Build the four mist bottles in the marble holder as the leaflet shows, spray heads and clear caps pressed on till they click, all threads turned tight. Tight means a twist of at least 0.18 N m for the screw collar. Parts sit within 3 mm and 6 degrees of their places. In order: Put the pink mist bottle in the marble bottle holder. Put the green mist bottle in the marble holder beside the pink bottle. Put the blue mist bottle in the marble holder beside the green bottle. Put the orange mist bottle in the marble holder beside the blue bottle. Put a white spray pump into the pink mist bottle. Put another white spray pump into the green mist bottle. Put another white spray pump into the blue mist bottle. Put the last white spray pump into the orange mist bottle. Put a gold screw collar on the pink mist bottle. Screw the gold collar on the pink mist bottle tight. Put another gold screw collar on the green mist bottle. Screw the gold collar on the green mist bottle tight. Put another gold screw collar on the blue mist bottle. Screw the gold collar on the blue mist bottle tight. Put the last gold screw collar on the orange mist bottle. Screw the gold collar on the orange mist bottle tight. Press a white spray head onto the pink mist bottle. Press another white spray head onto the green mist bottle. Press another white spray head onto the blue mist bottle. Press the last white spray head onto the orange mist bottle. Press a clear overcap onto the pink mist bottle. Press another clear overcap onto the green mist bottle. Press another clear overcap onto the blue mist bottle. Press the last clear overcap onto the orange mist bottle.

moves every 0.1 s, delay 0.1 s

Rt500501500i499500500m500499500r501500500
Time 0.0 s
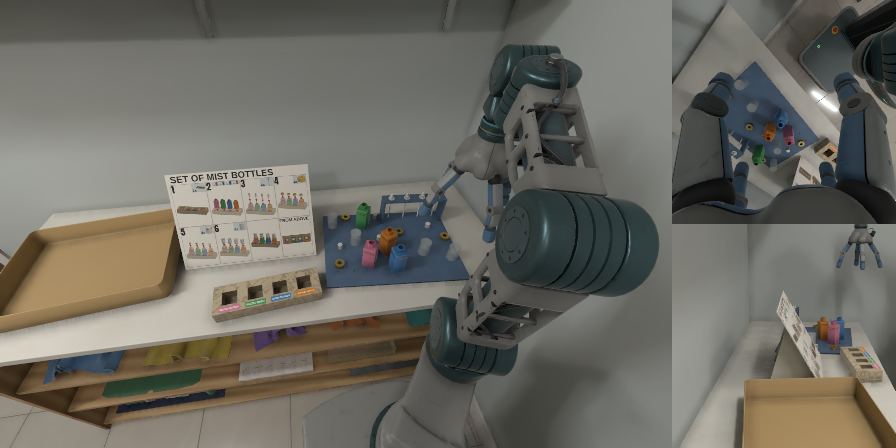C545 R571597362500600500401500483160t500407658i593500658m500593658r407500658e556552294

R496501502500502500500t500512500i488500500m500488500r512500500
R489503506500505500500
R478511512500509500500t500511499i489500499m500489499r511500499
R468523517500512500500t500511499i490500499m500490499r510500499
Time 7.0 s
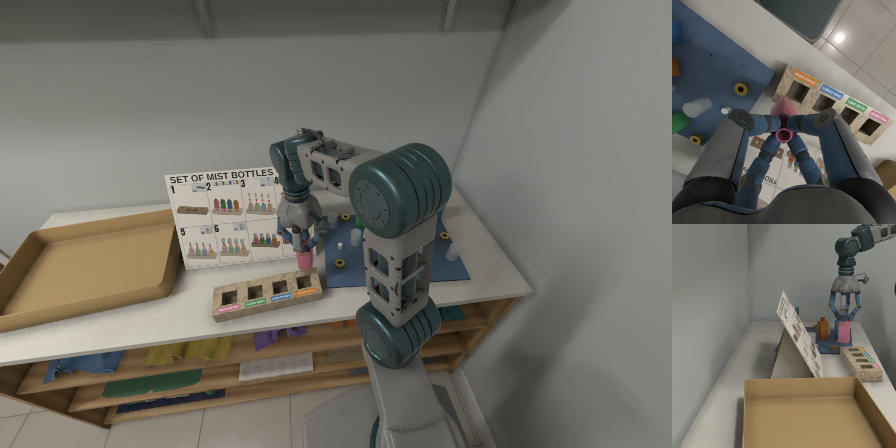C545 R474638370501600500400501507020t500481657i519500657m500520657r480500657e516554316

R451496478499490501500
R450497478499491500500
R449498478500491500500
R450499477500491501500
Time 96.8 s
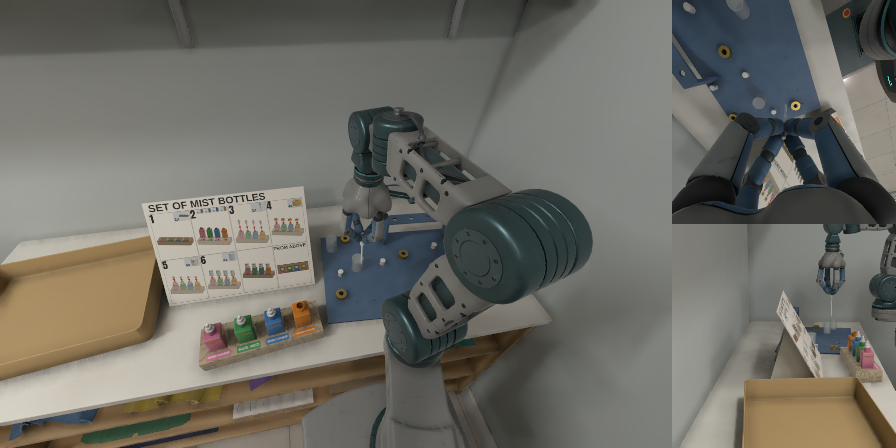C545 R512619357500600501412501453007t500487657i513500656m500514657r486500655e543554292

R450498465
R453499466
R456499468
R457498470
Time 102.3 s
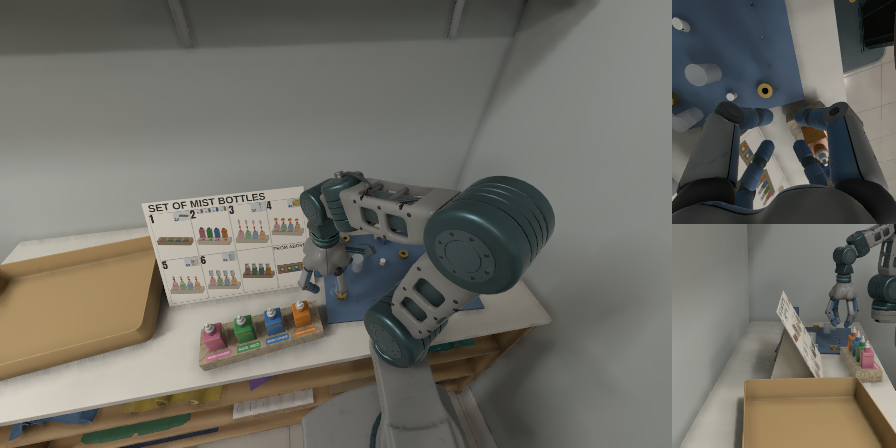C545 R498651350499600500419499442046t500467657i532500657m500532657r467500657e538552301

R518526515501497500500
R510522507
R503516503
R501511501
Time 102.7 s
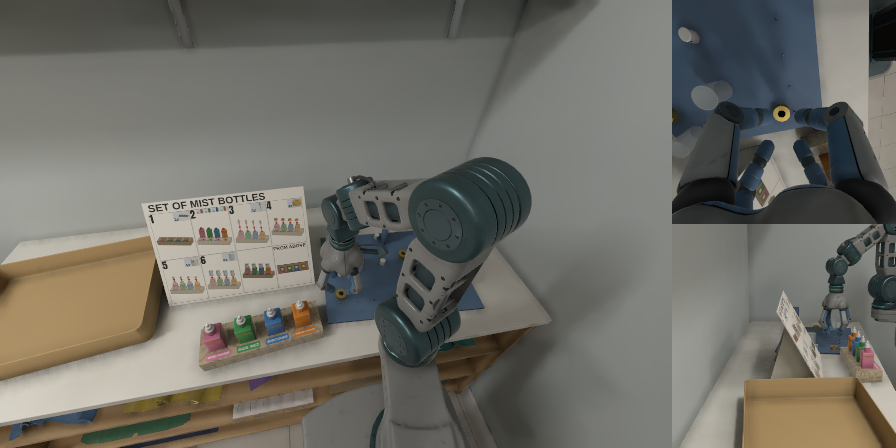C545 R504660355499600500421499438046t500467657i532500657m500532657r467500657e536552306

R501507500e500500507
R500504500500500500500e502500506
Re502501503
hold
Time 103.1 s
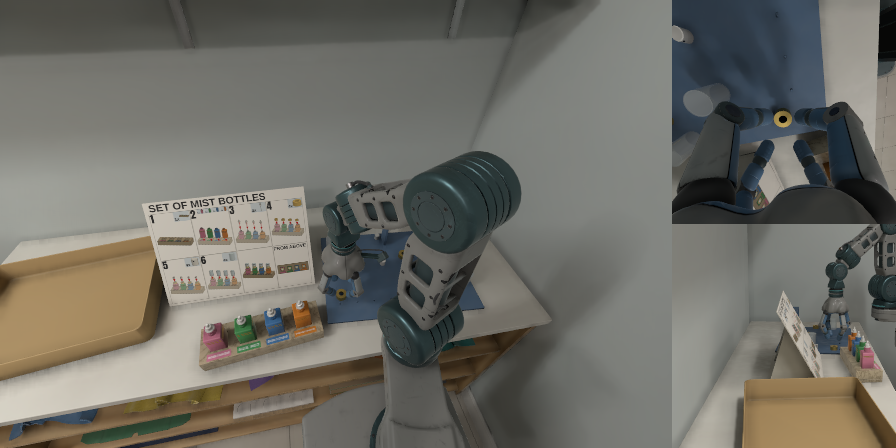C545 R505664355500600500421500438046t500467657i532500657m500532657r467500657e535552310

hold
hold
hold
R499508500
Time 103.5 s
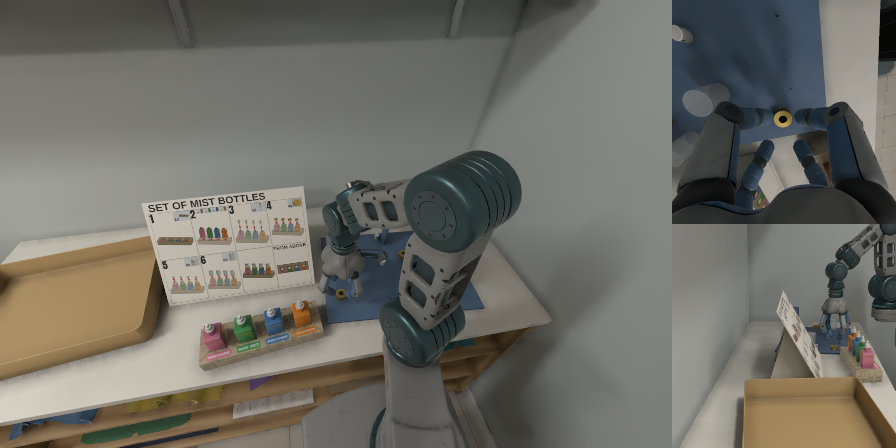C545 R505664355500600500421500438046t500467657i532500657m500532657r467500657e536552310

R499516501e495502515
R499521501e495503519
R500520501e495504518
R500517500e495504513
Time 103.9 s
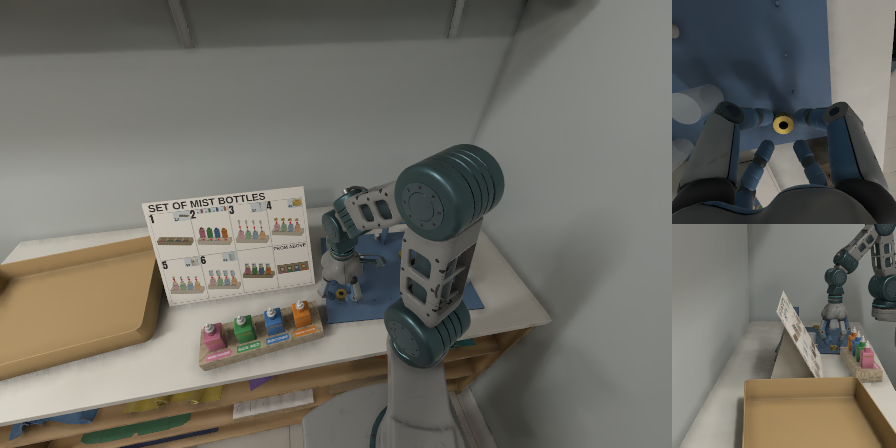C545 R504671356500600500421500438046t500467657i532500657m500532657r467500657e534553315

R500512500e496504509
R500506500e499502505
R500502500
hold
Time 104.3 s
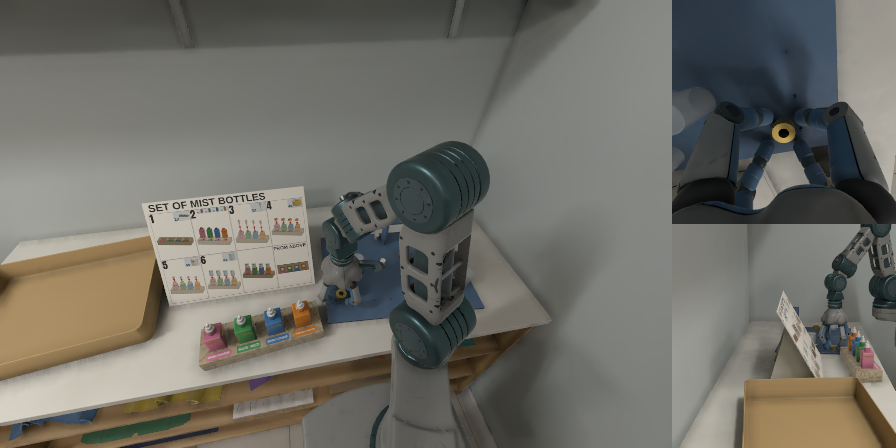C545 R504675356500600500421500438046t500467657i532500657m500532657r467500657e532554319

hold
Rt500505500i494500500m500495500r505500500
Rt500511500i488500500m500489500r511500500
Rt500512500i488500500m500489500r511500500
Rt500511500i490500500m500489500r511500500
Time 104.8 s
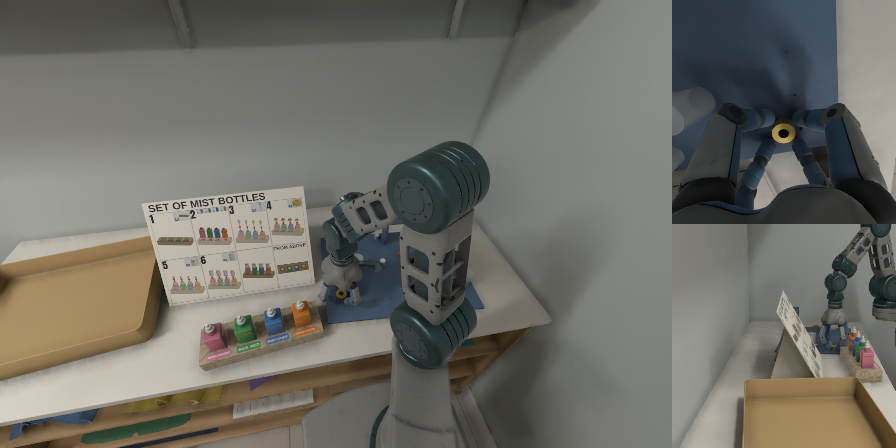C545 R504675356500600500421500438032t500475657i525500658m500526657r474500657e532554319

Rt500503499i495500498m500495498r505500498
Rt500507495i487500493m500487493r512500493
Rt500512492i480500488m500480488r520500488
Rm500480489
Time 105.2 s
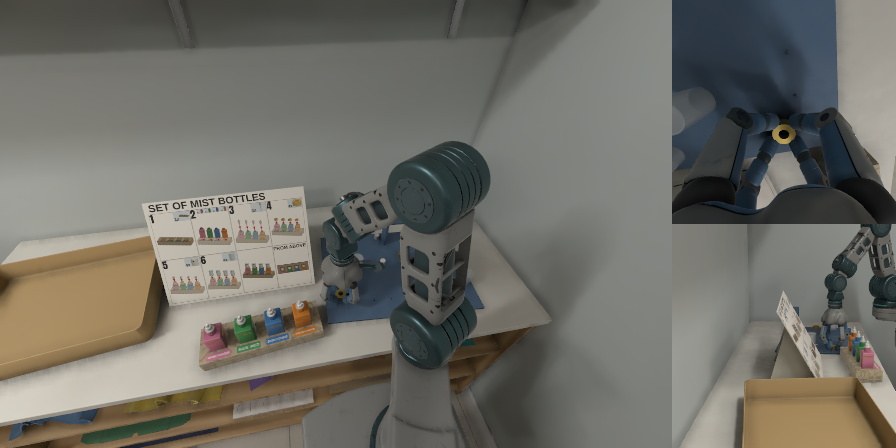C545 R504675356500600500421500438025t500478657i521500657m500522657r477500657e532554319

R500498500
R500489500500497500500t500511495
R498478500500493500500r518500491e515497487
R494467499500488500500
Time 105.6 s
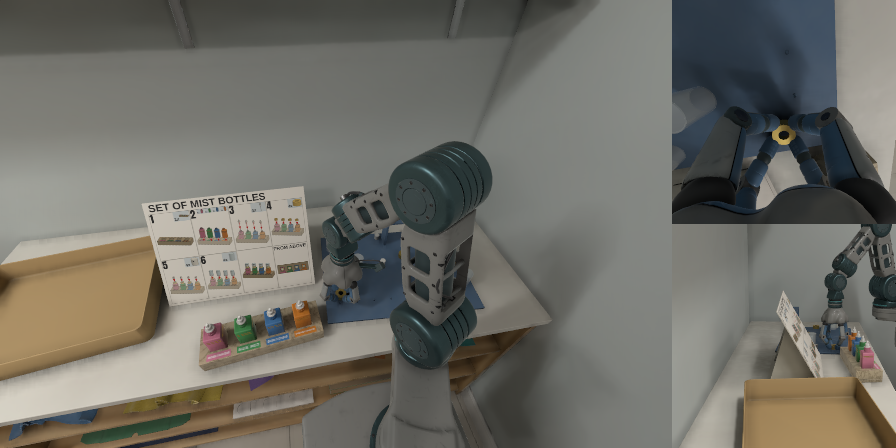C545 R504672356500600500423500436024t500479656i521500657m500522657r478500656e535553316

R488462497500484500500
R479465496500482500500
R472471494500482499500
R464478492499482499500
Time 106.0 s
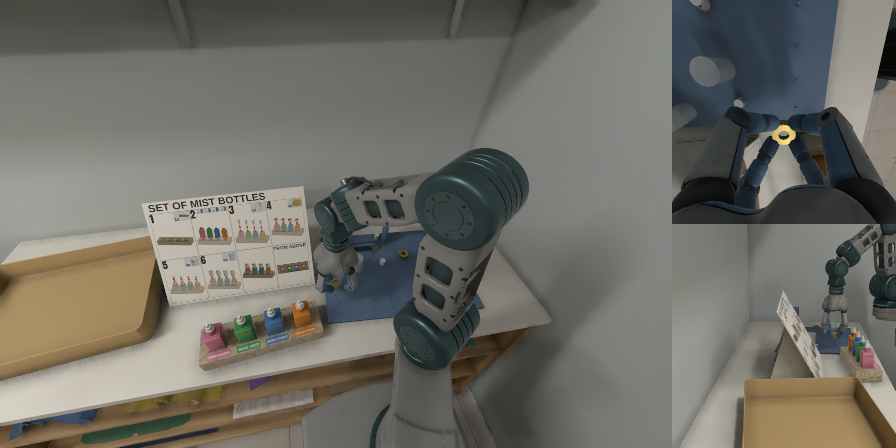C545 R498657355499600501440500420024t500479656i521500657m500522657r478500657e539552310

R457483491499481500500
R454487489500481500500
R455487487500482500500
R455487484500482500500
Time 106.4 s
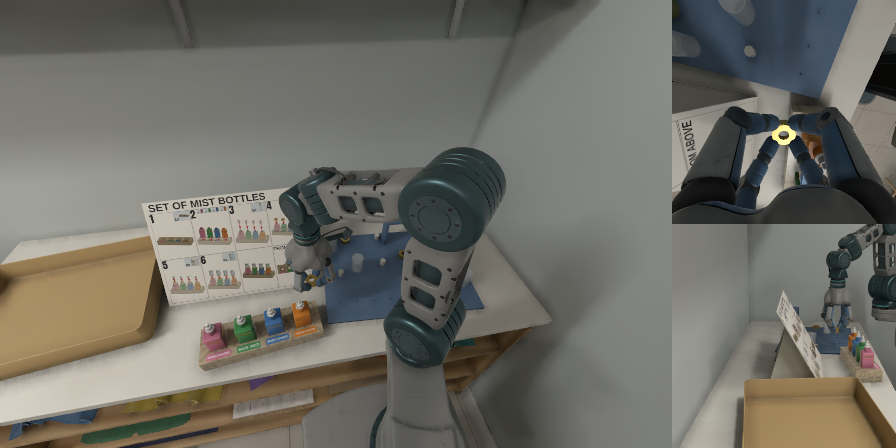C545 R480650350500600500464500407024t500479656i521500657m500522657r478500657e530553312

R455487483500482500500
R455487481500482500500
R456486479499482501500
R457486477499482501500
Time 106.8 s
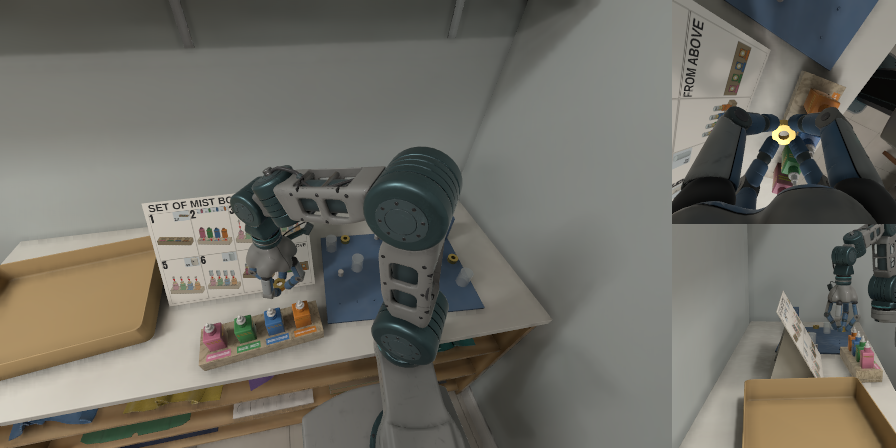C545 R463645344501600500486501401024t500479656i521500657m500522657r478500657e522553312

R458486476500482500500
R458486474500482500500
R459485472500482500500
R461485471500483501500
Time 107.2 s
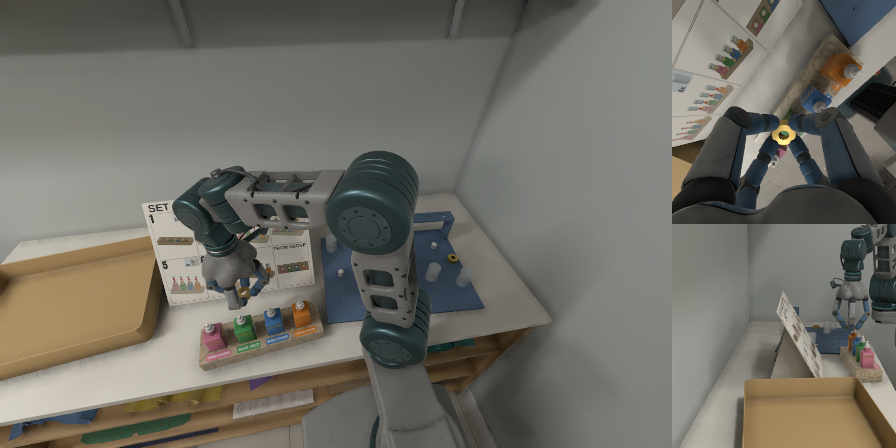C545 R442638333500600500516500401024t500479656i521500657m500522657r478500657e507555311

R464488472500484501500
R473495478500487500500
R483502486500491500500
R492507493
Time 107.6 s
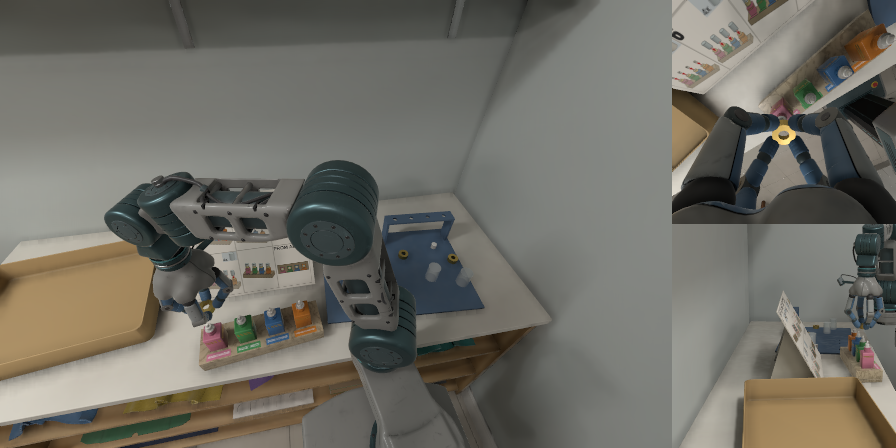C545 R429634322501600500537500407024t500479656i521500657m500522657r478500657e498556308

R497508497
R499507498
R500505499
hold
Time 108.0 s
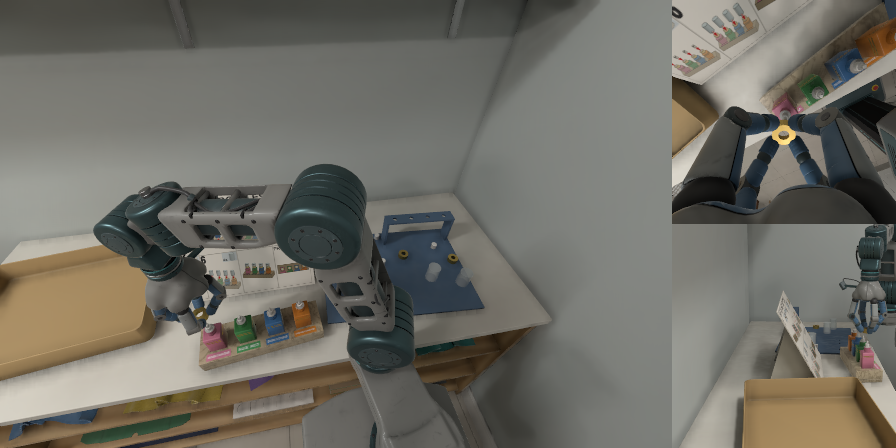C545 R427637321500600500539500408024t500479656i521500657m500522657r478500657e496556308

hold
hold
hold
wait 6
R500509499
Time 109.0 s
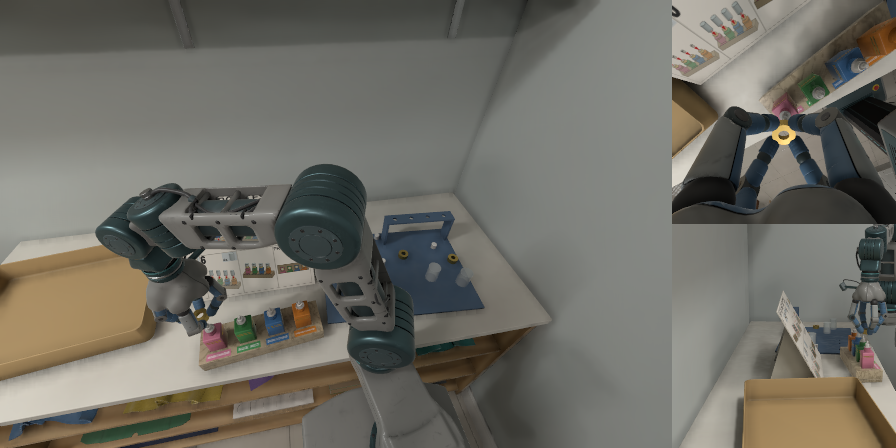C545 R427638321500600500539500408024t500479656i521500657m500522657r478500657e497556308

R501518499
R501522499
R501520499
R501517499
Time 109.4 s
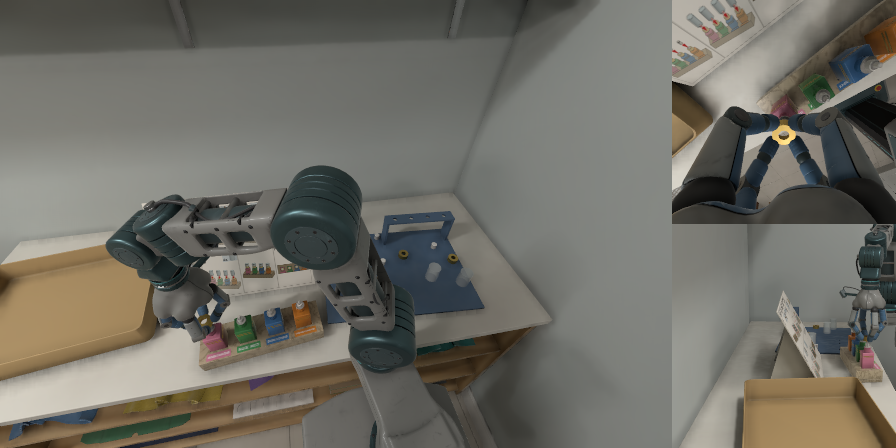C545 R428646320500600500539500408024t500479656i521500657m500522657r478500657e495557309

R501512500
R501507500t500510496m500480489r519500490
R500504500500501500500
R499502500500511500500
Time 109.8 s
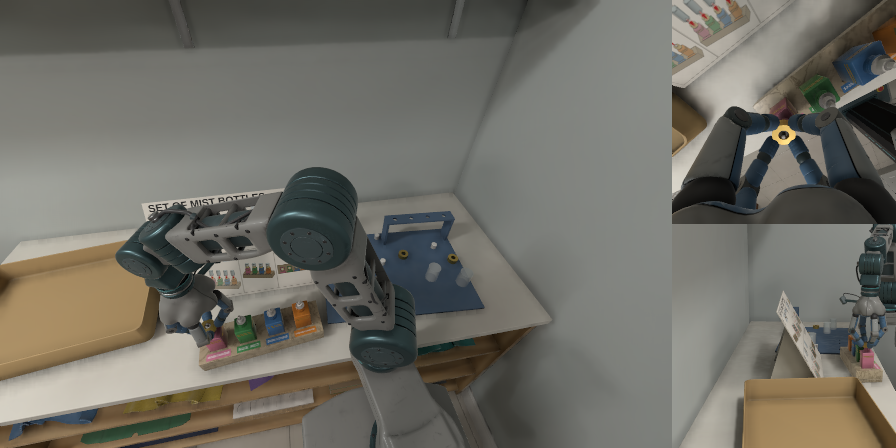C545 R428650320500600500538500408024t500478656i521500657m500522657r478500656e494558309

R500501500500524500500
R500501500500536500500
R500502500500545500500
R500502500500553500500
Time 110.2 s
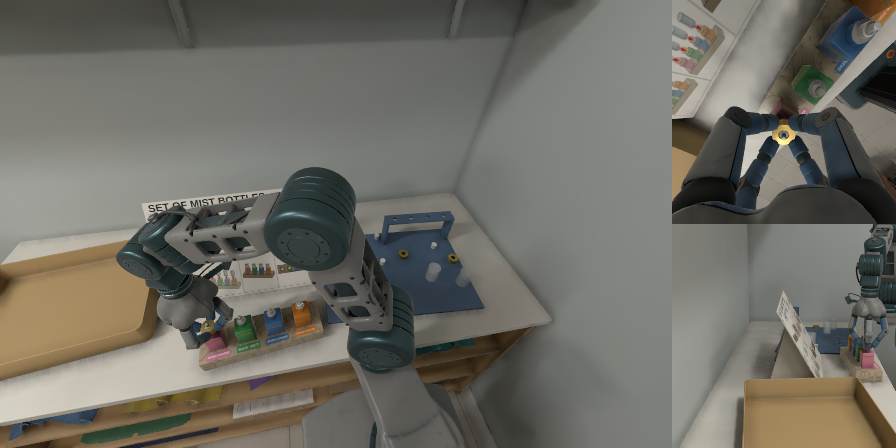C545 R428650320500600500490500400024t500478656i521500657m500522657r478500656e493558309

R500502499500557500500
R500502500501557500500
R500502500500555500500
R500502500500555500500
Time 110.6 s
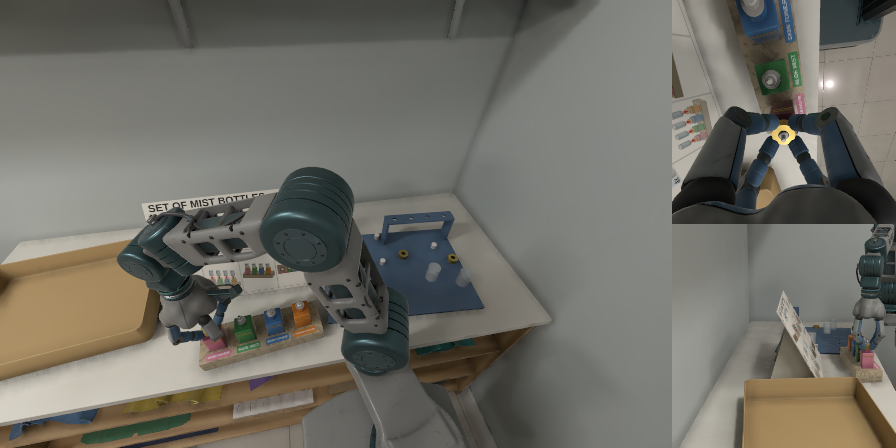C545 R428651320500600500420500440024t500478656i521500657m500522656r478500656e492557308

R500502501500555500500
R500502500500555500500
R500502500500555500500
R500502501500555500500e498501500
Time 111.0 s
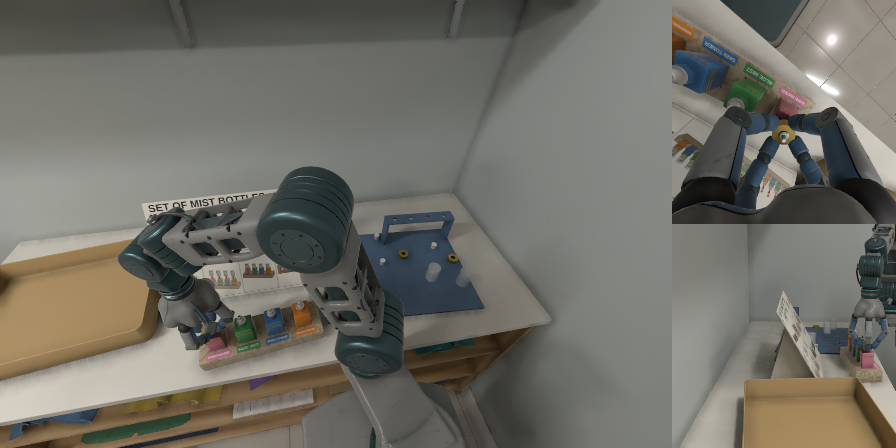C545 R428651320500600500401500516024t500478656i521500657m500522656r478500656e492556306

R499502501500555500500
R500502501500555500500
R500502500500555500500
R500501500500555500500
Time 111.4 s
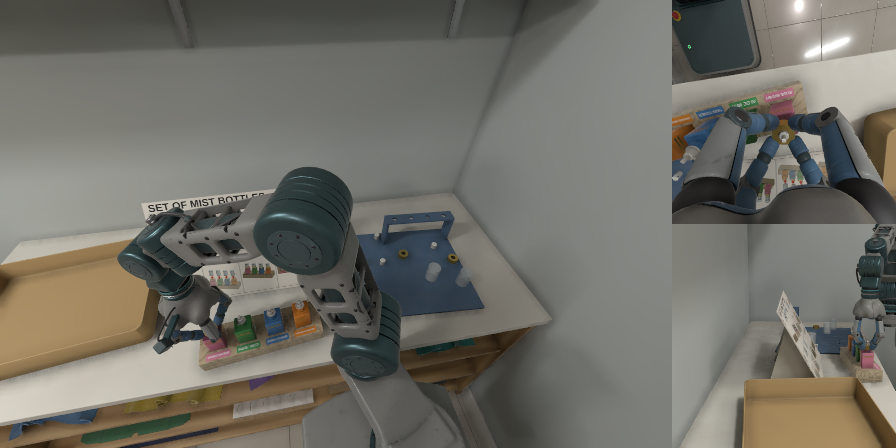C545 R428651320500600500444500583024t500478656i521500657m500522656r478500656e492556306

R500501500500555500500
R500502500500555500500
R500502500500555500500
R500501500500555500500
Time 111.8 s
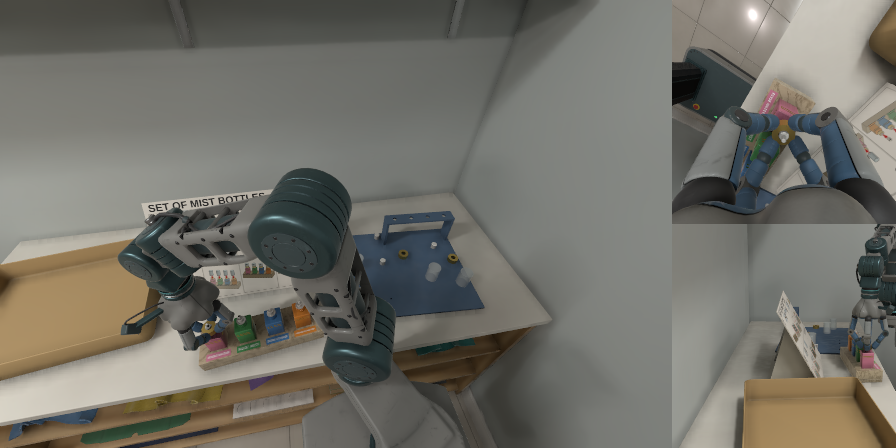C545 R427651320500600500521500598024t500478656i521500657m500522656r478500656e491555304

R500501500500555499500
R500502500500555500500
R500502500500555500500
R500501500500555500500e498499497
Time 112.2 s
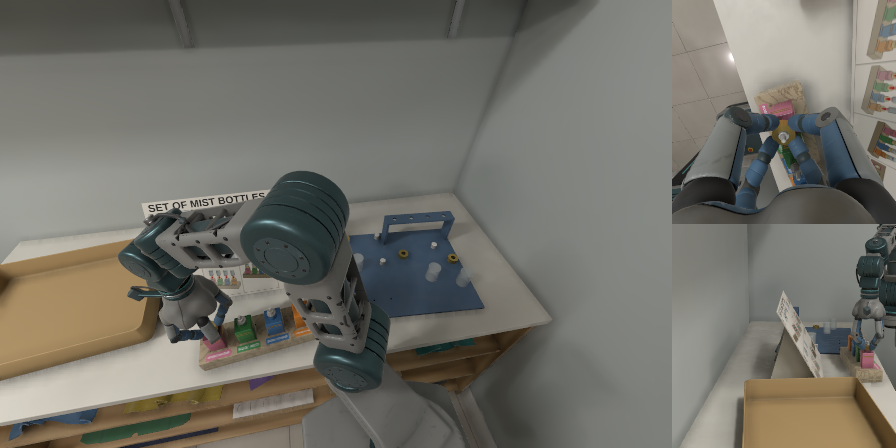C545 R428651320500600500580500560024t500478656i521500657m500522656r478500656e490555302

R500502500500551499500
R500502500500532500500i481499490r519499490
R500501499500512500500i481499490r519499490
Ri481499490r519499490
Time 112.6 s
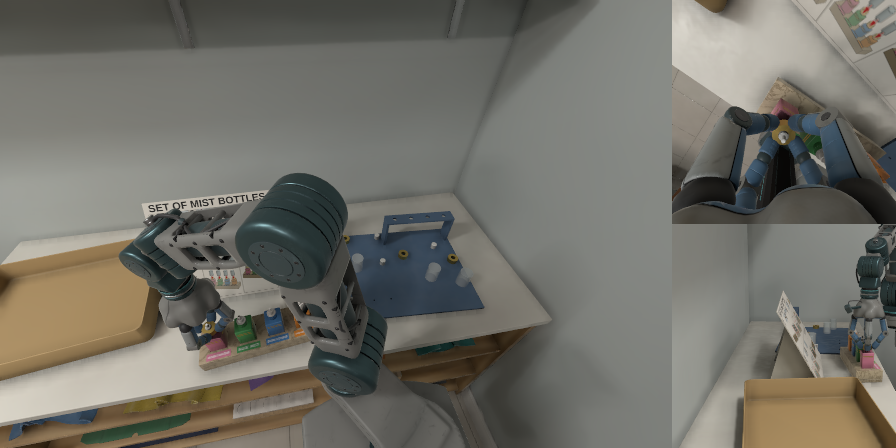C545 R428651320500600500600500505024t500478656i521500657m500522656r478500656e489554300

Ri481499490r519499490
Rt500508496i486499493m500485492r514499493
R500501500500500500500t500503499i495500498m500495498r505500498
Rt500499500i501500500m500501500r499500500
Rt500497500i503500500m500503500r497500500
Rt500496500i503500500m500503500r497500500
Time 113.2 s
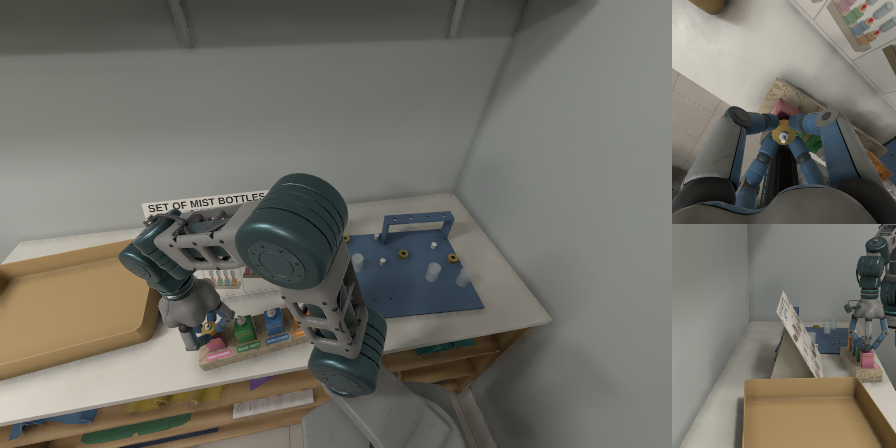C545 R428651320500600500600500504027t500477657i523500657m500524657r476500657e489554300

hold
Rr499500500
R500500500i502500500m500501500r499500500
R500500500500496500500t500499500i503500500m500502500r499500500
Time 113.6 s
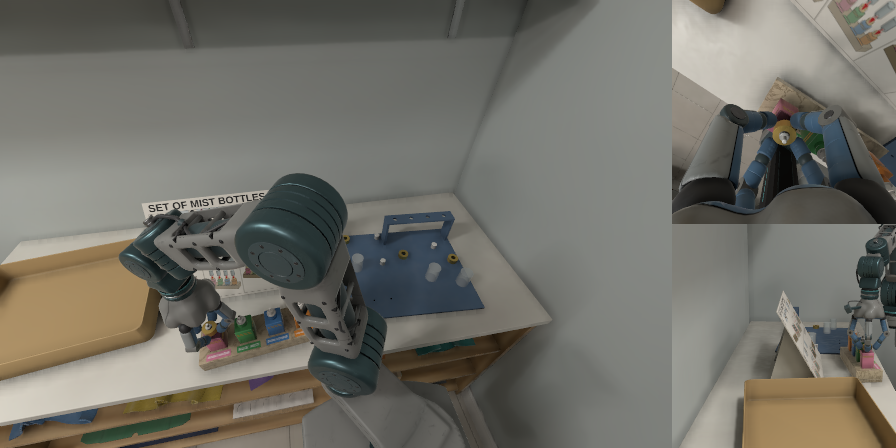C545 R428652320500600500600500504033t500474657i525500657m500526657r474500657e489554300

R500500500500475500500t500498501r498500501
R500500500500453500500m500502501
R500500500500443500500
R500500500500441500500
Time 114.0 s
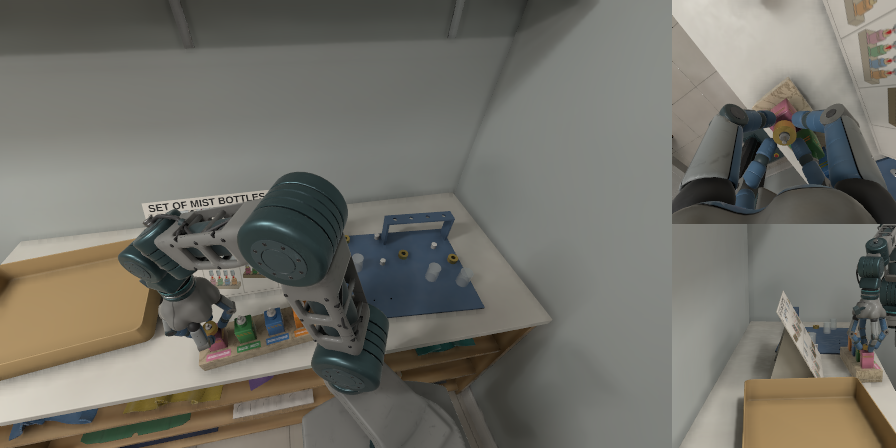C545 R428652320500600500588500548037t500472658i528500657m500528657r472500657e489554301

R500499500500441500500
R500499500500441500500i501500501
R500500500499440500500
R500500500499440500500
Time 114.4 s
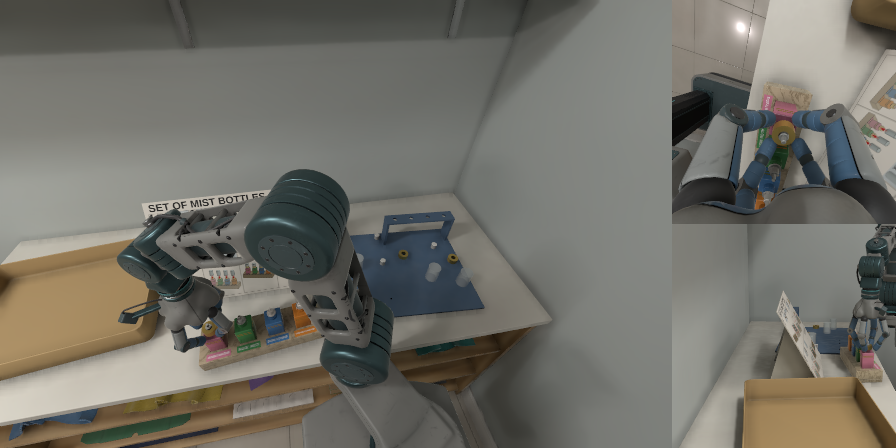C545 R427651320500600500508500600038t500472658i529500658m500529658r472500658e490555304

R500500501500441500500
R501500500500441500500
R501500500499441500500
R500500500499441500500
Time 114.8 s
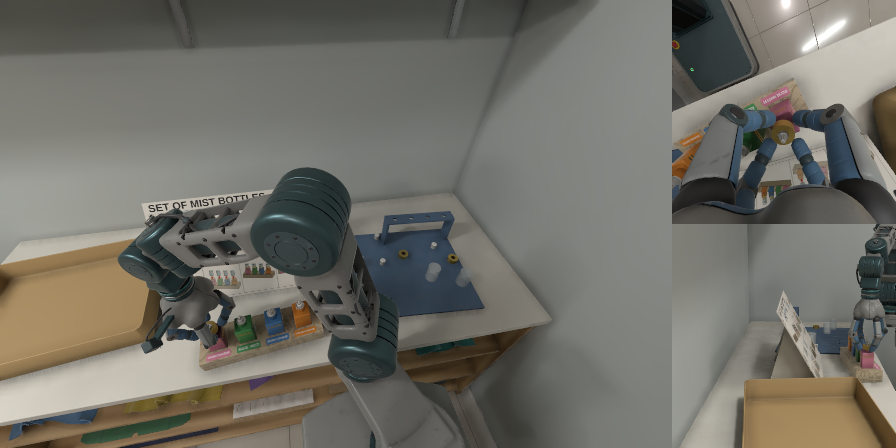C545 R428651320500600500429500570038t500472658i529500658m500529658r472500658e491556306

R500500500500441500500
R500500500500440500500
R500500500500440500500
R500500500500441500500
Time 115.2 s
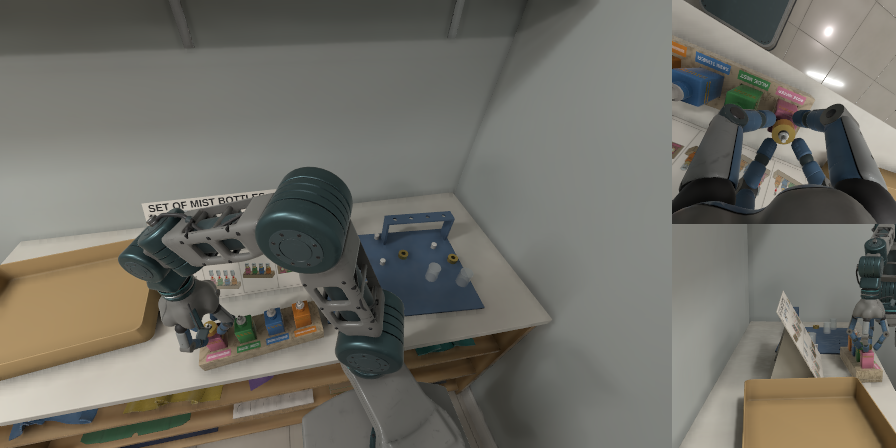C545 R428652320500600500401500490038t500472658i529500658m500529658r472500658e492557307

R500499500500441500500
R500499500500441500500
R500500500500441500500
R500500500500441500500
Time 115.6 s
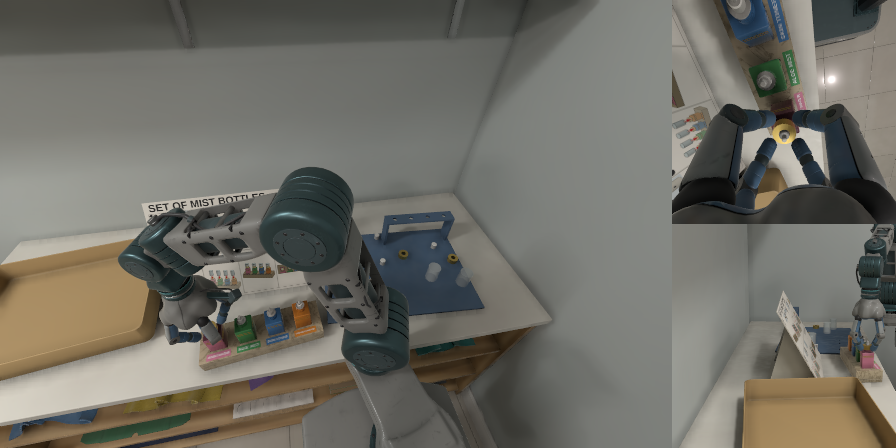C545 R427651320500600500444500417038t500472658i529500658m500529658r472500658e492557308

R500500500500441500500
R500500500500440500500
R500500500500440500500
R500500500500441500500
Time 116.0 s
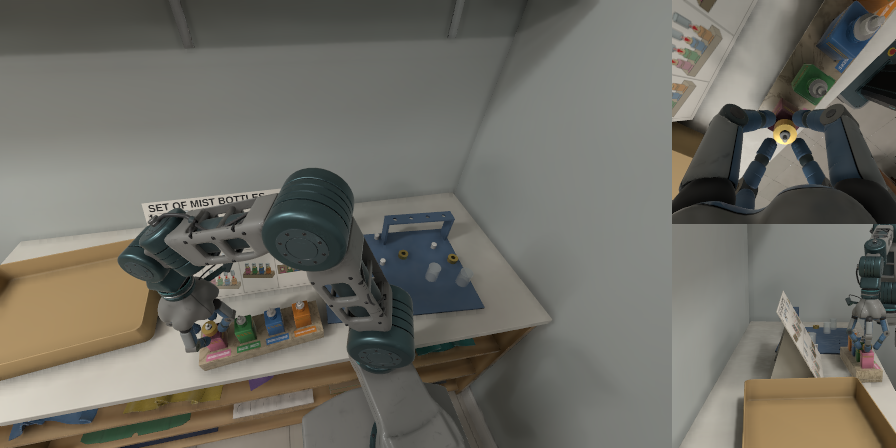C545 R427651320500600500517500402038t500472658i529500658m500529658r472500658e493558309

R501500500500441500500
R501499500499445500500
R500499500499465500500
R500500500500487500500
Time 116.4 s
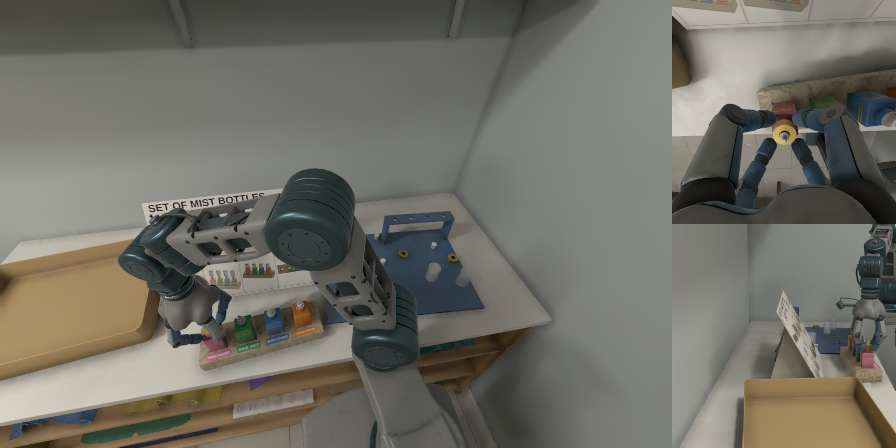C545 R428651320500600500585500447038t500472658i529500658m500529658r472500658e493559309

hold
hold
Rt500506500i493500500m500494500r506500500
Rt500503499i497500499m500498499r502500499
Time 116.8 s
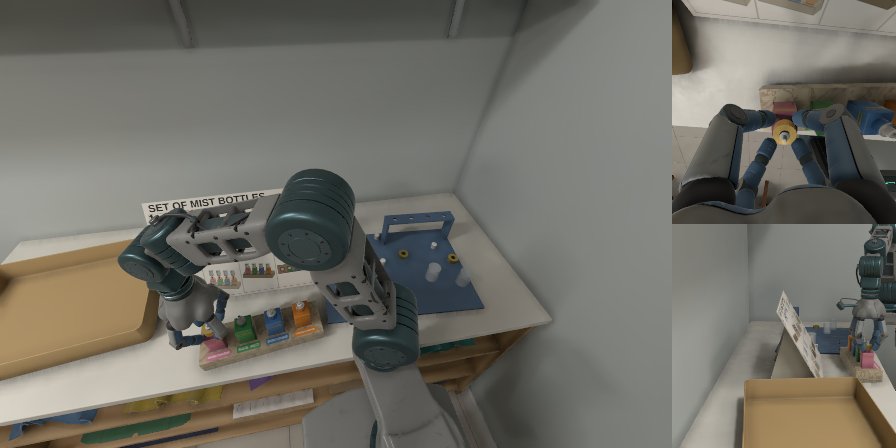C545 R428651320500600500586500449035t500473658i528500658m500527658r473500658e493559309

Rt500506498i491500497m500491497r509500497
Rt500505500i494500500m500495500r505500500
Rt500503501i499500501m500500501r500500501
Rt500502499i495500498m500495498r504500498
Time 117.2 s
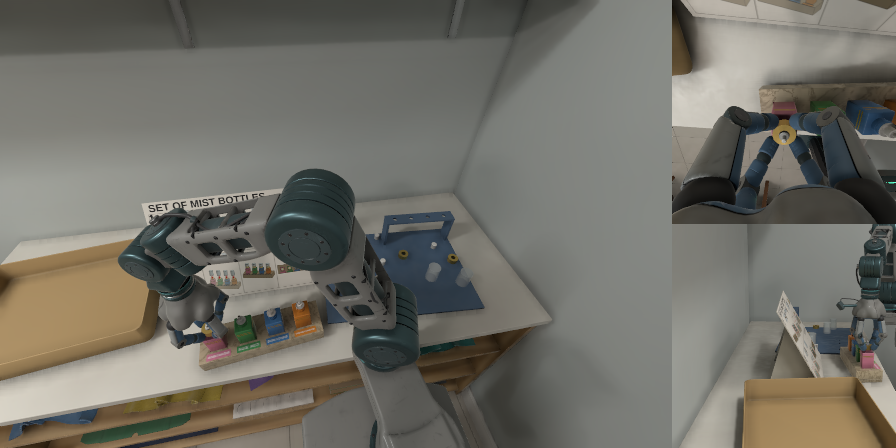C545 R428651320500600500586500449028t500478658i523500658m500524658r476500658e493559309

Rt500506496i487500493m500487493r513500493
Rt500510494i481500490m500481490r519500490
R500500500500504500500r517500491
R500500500500523500500m500483492
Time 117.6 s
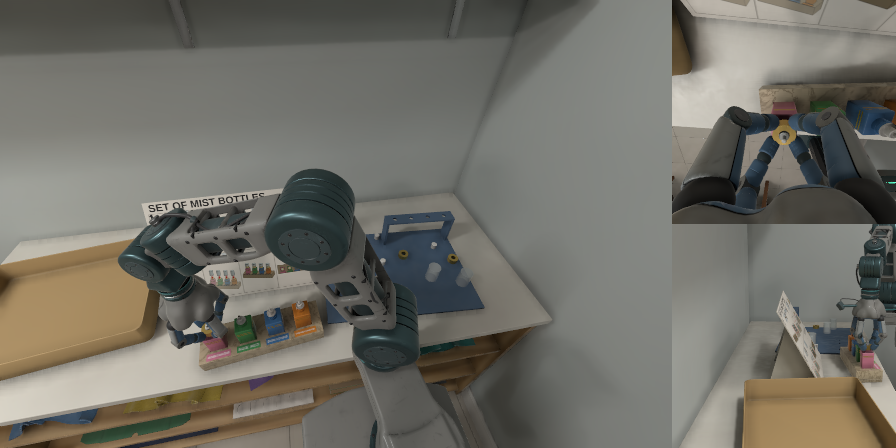C545 R428651320500600500585500447025t500478656i522500657m500522656r478500656e493559309

R500500500500543500500i483500491
R500500500500553500500
R500500500501555500500
R500500500501555500500
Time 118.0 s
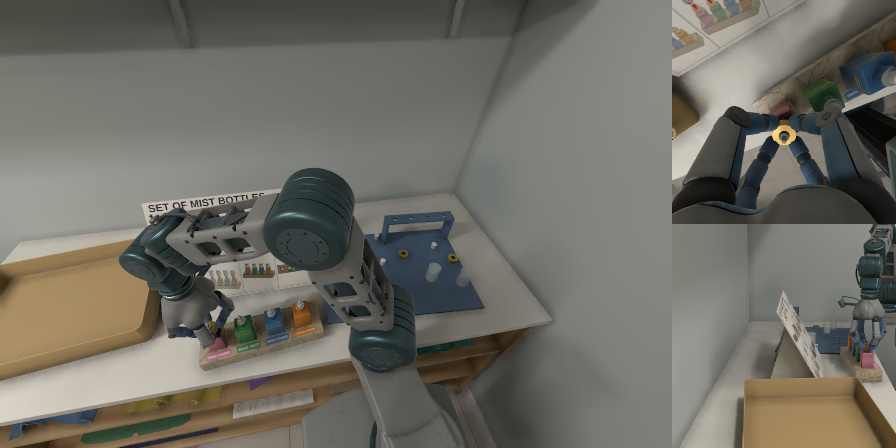C545 R428652320500600500530500405025t500478656i522500657m500522656r478500656e493558309

R500500500500555500500
R499500500500556500500e500501501
R500500500500556500500
R500500500500555500500
